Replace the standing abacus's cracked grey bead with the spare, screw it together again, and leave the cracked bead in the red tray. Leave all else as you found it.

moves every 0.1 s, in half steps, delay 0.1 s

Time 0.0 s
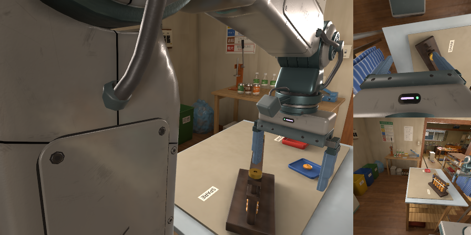C519 R550559338500600500435500576110e490482277

hold
R500496500
R500488500e500488500
R500476500e500474500
R500466500e500462500
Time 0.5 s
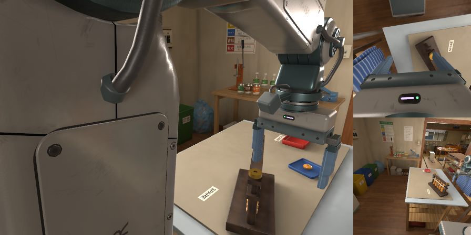C519 R550556338500600500435500576110e490480276

R500456500e500458500
R500446500e499456498
R500448500e499456498
R500454500e500456500
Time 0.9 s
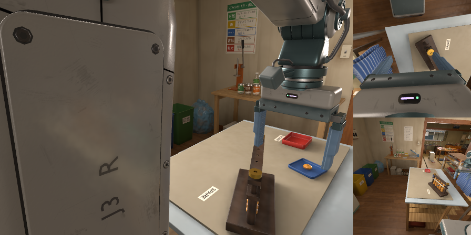C519 R550547338500600500435500576110e489473276

R500458500e500456500
R500458500e500456500
R500456500e500456500
R500456500e500456500
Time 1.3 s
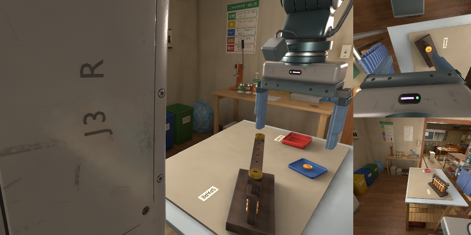C519 R550537338500600500435500576110e489462276

R500456500e500456500
R500456500e500456500
R500458500e500456500
R500456500e500456500
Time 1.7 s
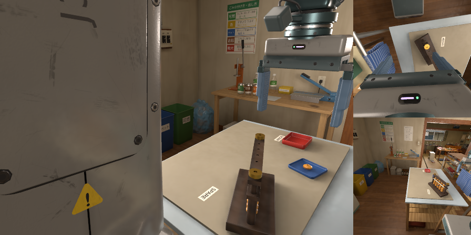C519 R550528338500600500435500576110e489455276

R500456500e500456500
R500456500e500456500
R502458499e500456500
R502460499e500456500
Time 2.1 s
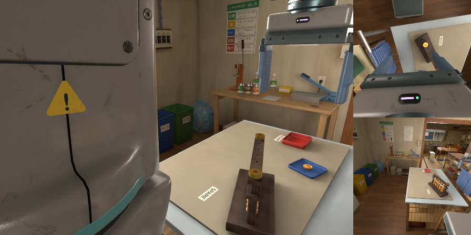C519 R550519338500600500435500576110e489445276

R500466500e501456502
R498476501e501464502
R500488500
hold
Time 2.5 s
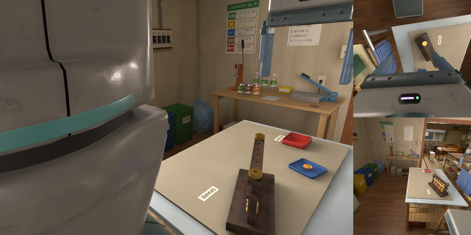C519 R550513338500600500435500576110e490436277

hold
hold
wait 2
B500500503
B499500510
